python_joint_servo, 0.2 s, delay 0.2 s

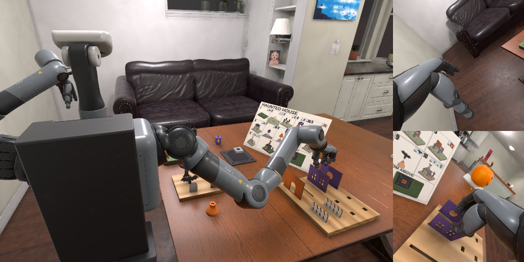R joints -27 43 68 86 25 -71 25, 83 -873 141, 1 -15 -99, 10 -98 15, 26, tips 17 26 123, 25 68 125, 6 68 125, -13 40 67. L joints 69 63 -35 115 68 -98 58, 583 167 371, 0 0 -100, -100 0 0, 96, tips 17 13 122, 29 -106 123, 6 -107 125, -18 -107 121. Torso joints 586. Base. Camera -521 -87 673, 86 -29 -42, -31 -95 1
right.servo_j([-0.473, 0.745, 1.194, 1.499, 0.430, -1.233, 0.429])
right.gripper.move(0.026)
right.move_thumb(0.017, 0.026, 0.123)
right.move_index(0.025, 0.068, 0.125)
right.move_middle(0.006, 0.068, 0.125)
right.move_ring(-0.013, 0.040, 0.067)
left.servo_j([1.210, 1.108, -0.613, 2.015, 1.179, -1.718, 1.006])
left.gripper.move(0.096)
left.move_thumb(0.017, 0.013, 0.122)
left.move_index(0.029, -0.106, 0.123)
left.move_middle(0.006, -0.107, 0.125)
left.move_ring(-0.018, -0.107, 0.121)
torso.move(0.586)
base.move(0.000, 0.000, 0.000)

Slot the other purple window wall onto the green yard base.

right.servo_j([-0.471, 0.749, 1.191, 1.486, 0.434, -1.246, 0.432])
right.gripper.move(0.022)
right.move_thumb(0.017, 0.028, 0.123)
right.move_index(0.025, 0.065, 0.125)
right.move_middle(0.006, 0.065, 0.125)
